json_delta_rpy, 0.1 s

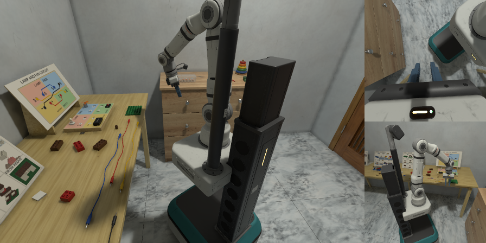R 387 -23 150, -17 -28 -94, -84 55 -1, 26. Base. Camera -446 601 567, 68 -53 -51, -61 -79 0

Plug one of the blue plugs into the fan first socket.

{"arm": {"position": {"x": -0.6, "y": 23.2, "z": -0.9}, "rotation": {"roll": -1.9, "pitch": 0.9, "yaw": 5.9}}}
